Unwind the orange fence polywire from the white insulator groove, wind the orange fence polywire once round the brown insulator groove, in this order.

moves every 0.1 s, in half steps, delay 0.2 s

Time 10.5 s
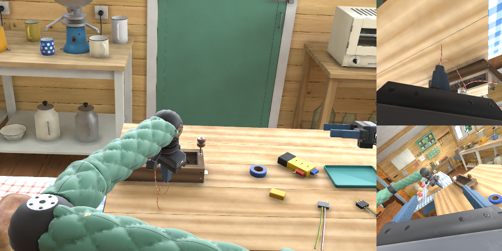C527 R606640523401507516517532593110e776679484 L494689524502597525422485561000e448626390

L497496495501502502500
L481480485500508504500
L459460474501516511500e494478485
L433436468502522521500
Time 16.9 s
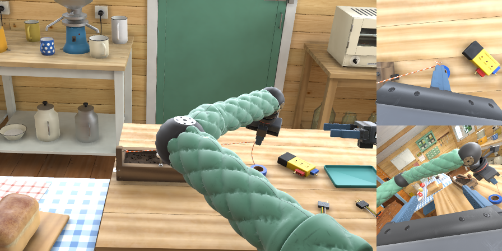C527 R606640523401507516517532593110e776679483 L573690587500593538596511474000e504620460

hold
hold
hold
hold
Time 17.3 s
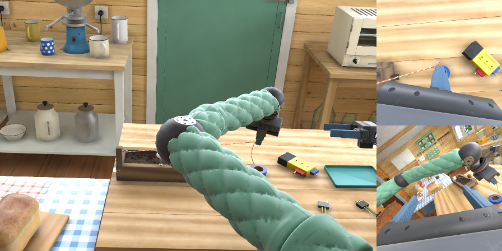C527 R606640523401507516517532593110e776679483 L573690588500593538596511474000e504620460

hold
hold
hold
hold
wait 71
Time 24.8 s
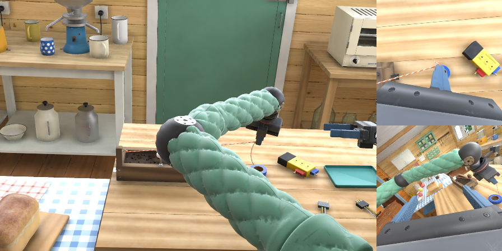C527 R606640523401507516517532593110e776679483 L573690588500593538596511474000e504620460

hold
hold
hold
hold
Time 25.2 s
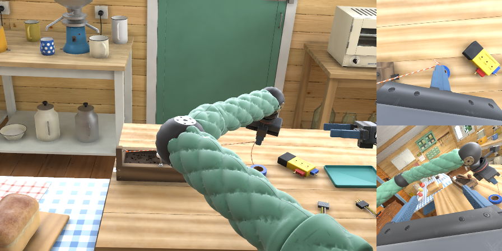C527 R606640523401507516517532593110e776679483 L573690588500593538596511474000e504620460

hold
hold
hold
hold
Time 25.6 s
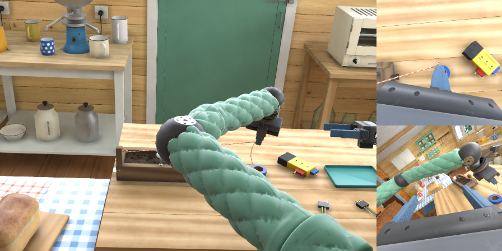C527 R606640523401507516517532593110e776679483 L573690588500593538596511474000e504620460

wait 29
L500498509
L498496522502500499500
L494496535503496496500
L486498546503490496500
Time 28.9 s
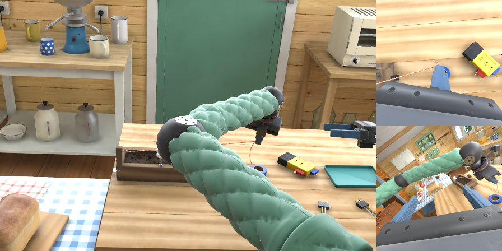C527 R606640523401507516517532593110e776679483 L573690589500593538596511474000e505621461

L482500555505482493500
L477496562509476491500e558528528
L466490568510468488500
L456480571511464487500
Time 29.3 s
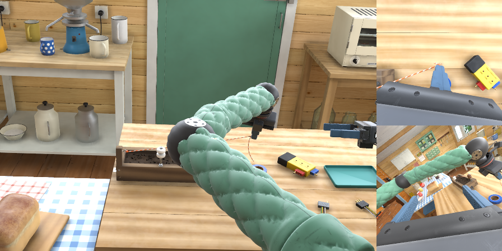C527 R606640523401507516517532593110e776679483 L570690599500592540598508483000e511623464

L447464567512464484500
L436446559510464485500
L430428547510462485500
L428422531509464486500e544484519
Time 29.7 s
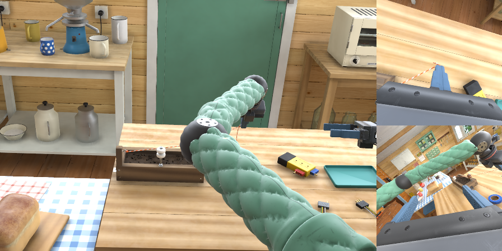C527 R606640523401507516517532593110e776679484 L560685614498589546600498508000e518625468

L418418516506464486500
L414422505506464486500
L406438498507458483500
L402454495506454481500
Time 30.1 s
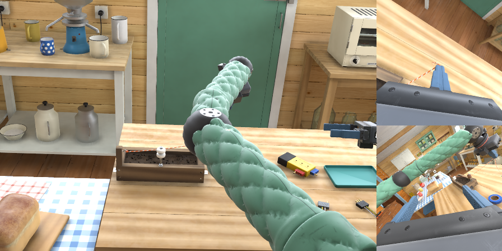C527 R606640523401507516517532593110e776679484 L545670621495587549594487533000e519618468

L398474496507450478500
L404492494507450478500e524518512
L401506489507448476500e518520508
L401510480507446476500e511524508
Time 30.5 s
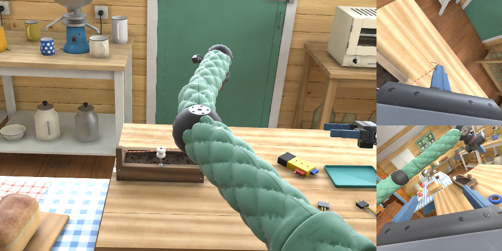C527 R606640523401507516517532593110e776679484 L525663621491586550575473560000e513615466

L403516468506448477500
L407516457503448476500
L412522445501448477500
L420520436500448475500
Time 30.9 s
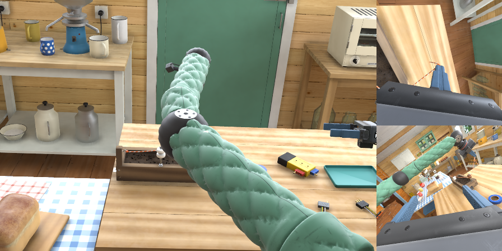C527 R606640523401507516517532593110e776679484 L505665617487586549542460581000e506616461

Re494486519 L427522423500448475500e461526473
L439524415500448475500e453524464
L456522408498448476500e453524459
L468522402498448474500e452524457
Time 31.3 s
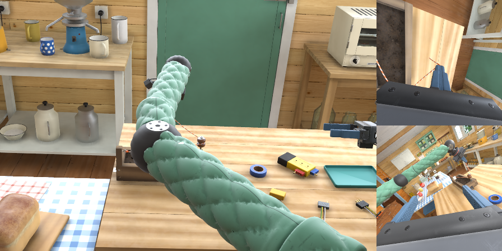C527 R606640523401507516517532593110e776679483 L489671603485588544502455590000e491619451

L482518398498448474500
R501498497 L496512398497448477500
L514508399499448478500
L528506399501448477500e463518456
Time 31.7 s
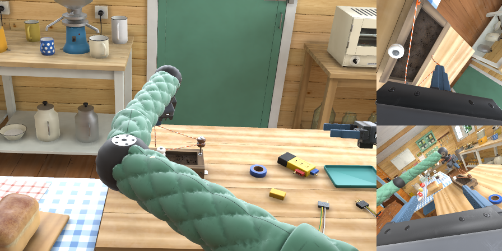C527 R606640523401507516517532593110e776679483 L483675584485591538462459583000e475621437

L542504405503448476500
L552502411504448478500
L566500420504448478500
L574500431503448476500
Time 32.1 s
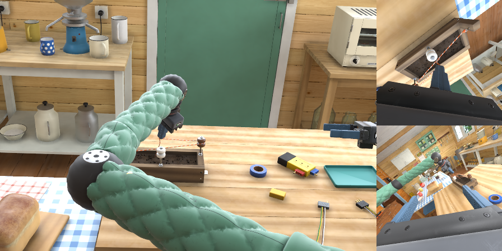C527 R606640523401507516517532593110e776679484 L489676564486593535428466561000e464622423

L583502442503446476500e503526501
L587506451503446476500e509522513
L592506464506448477500
L594514472506448477500
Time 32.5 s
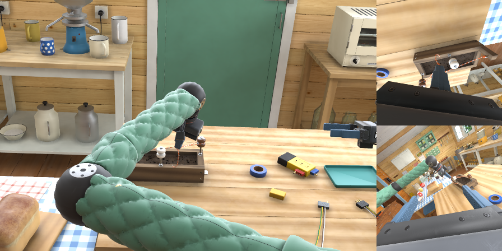C527 R606640523401507516517532593110e776678483 L504676551488594533407478528000e460625416

L594508489506448477500
L596514497503448476500
L594514511505446475500
L589514523506448477500e552540563
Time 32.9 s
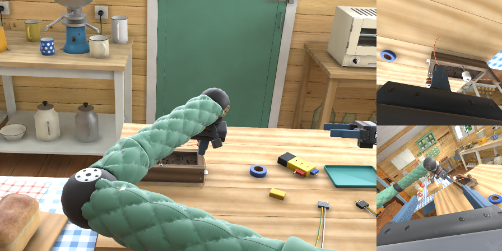C527 R606640523401507516517532593110e776679483 L523679547491594533401494491000e462630419

L584514534506448477500e559538568
L578512544506448477500e564540570
L569514554504448478500e568544568
L561512563504448478500e572540568
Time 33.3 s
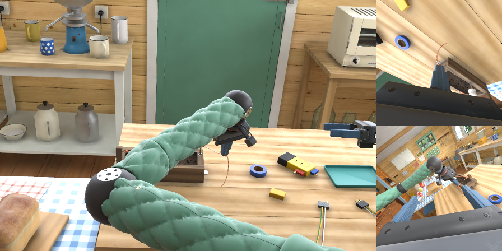C527 R606640523401507516517532593110e776678483 L541682553495594533412511455000e470636429

R500498496 L551512570506448477500e574536567
L540514576507448478500
L528520578507448478500
L517524584507446478500
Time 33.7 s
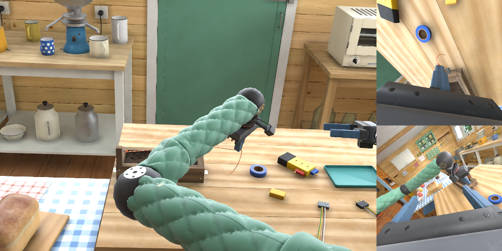C527 R606640523401507516517532593110e776678483 L553685567497594534437525426000e483643442

L500530586508446480500
L490538583508448480500e577532547
L474546579508446480500e574530542
L461548571508448482500e570530538
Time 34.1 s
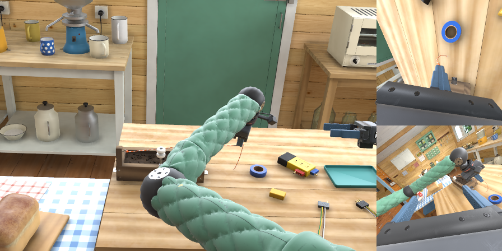C527 R606640523401507516517532593110e776679484 L556691585498593536474535410000e496649451

L460544553508456485500e558528528
L463532533508468489500
L479514516506484494500
L490504503504494498500
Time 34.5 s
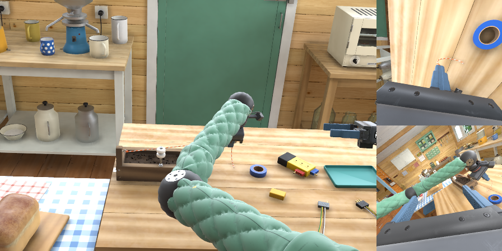C527 R606640523401507516517532593110e776679484 L549700599497592539509539408000e506654457

hold
hold
hold
hold
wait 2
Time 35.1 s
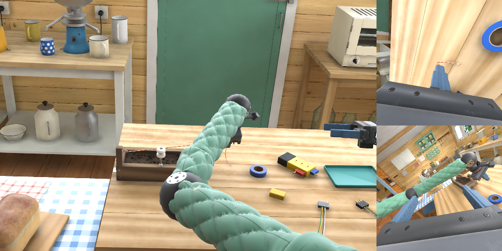C527 R606640523401507516517532593110e776679483 L547702600496591541514541410000e507655457

L501498497500500500535
hold
hold
hold
L501494497500500500503
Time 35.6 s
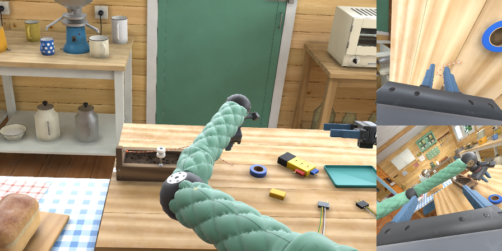C527 R606640523401507516517532593110e776679483 L547702600496591540514541410033e507655457

L504472498
L508446498500500500505
L514420492499500498500
L518402486497500499505e518458520
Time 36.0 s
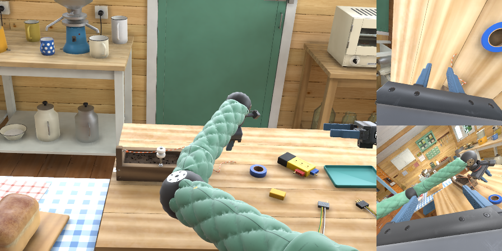C527 R606640523401507516517532593110e776679483 L548699600496591540514540410043e507654457

L522394477e509452518
L522396468497500499505e505454513
L522402456
L521404450497500499505
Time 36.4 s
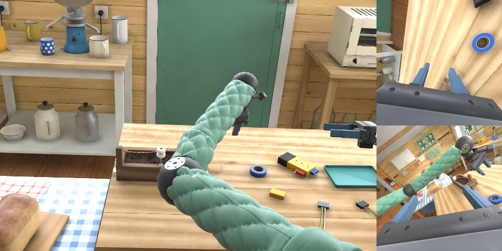C527 R606640523401507516517532593110e776679483 L551679597496592539514539409053e506646459

L522410443497500499500
L521416441e489472497
L517434448497502499500
L512454459
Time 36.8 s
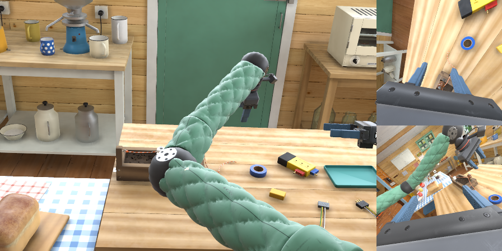C527 R606640523401507516517532593110e776679484 L556660587497592538515538409058e501639457

L506478477
L503492489499500498503
hold
hold
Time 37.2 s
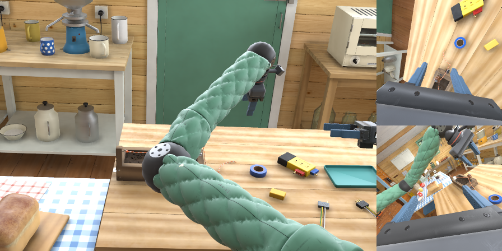C527 R606640523401507516517532593110e776679484 L558652581497593537514537408058e497634455

hold
L500498496500500500503
L498498496500500500503
L499498498
hold
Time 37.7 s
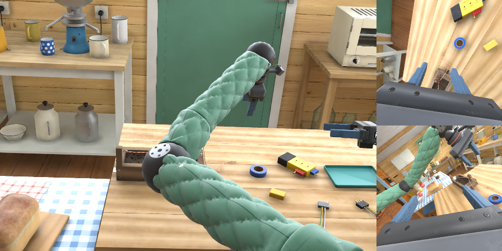C527 R606640523401507516517532593110e776679484 L558653581498593537514537408059e497635455

hold
hold
hold
hold
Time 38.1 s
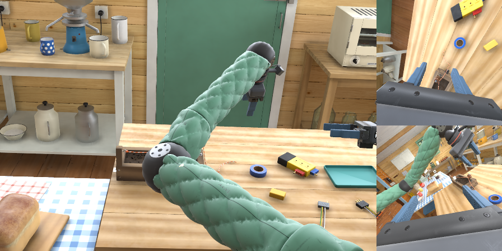C527 R606640523401507516517532593110e776679483 L558653581498593537514537408061e497635455

hold
hold
hold
hold
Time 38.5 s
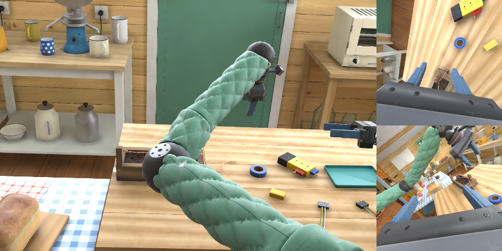C527 R606640523401507516517532593110e776679483 L558653581498593537514537408061e497635455

hold
hold
hold
hold
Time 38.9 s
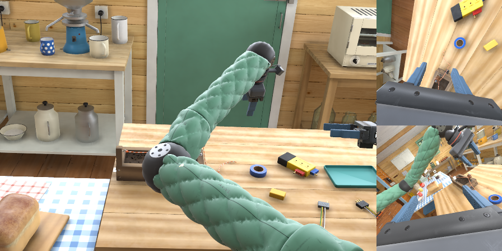C527 R606640523401507516517532593110e776679483 L558653581498593537514537408061e497635455

done
